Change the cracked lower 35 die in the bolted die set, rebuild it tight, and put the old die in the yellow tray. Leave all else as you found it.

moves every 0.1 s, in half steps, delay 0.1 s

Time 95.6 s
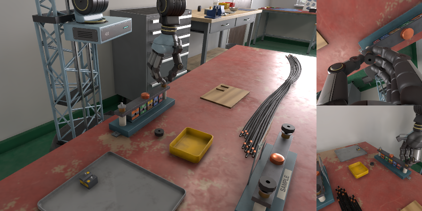C528 R506591483496600498411495454027t500476675i530519676m500525678r470517676e475425537

R498500499500392500500m500494499r500503501
R498500499501392498500e454492458
R501500498501392498500t500505498m500494498r500501500
R501500498500394500500t500506498i500499500r500499500
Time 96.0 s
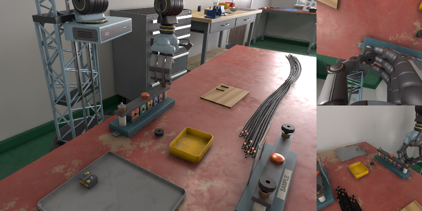C528 R506590483498600496472495404027t500475675i530522677m500525678r470521677e467423530

R503500499500396500500t500507498
R503500499503396499500t500508498m500494499
R503500499503396499500i500499499m500493498r500499499
R503500499500398500500t500509498i500498500r500499500
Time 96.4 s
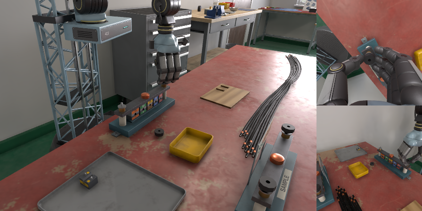C528 R506591483502600496548496413027t500475675i530521677m500525678r470520677e458422522

R503500499500398500500t500508498i500499500e451508454
R504500501501398498500
R506500499501398498500t500507498i500501500
R504500501501398498500t500506498m500495499r500501500
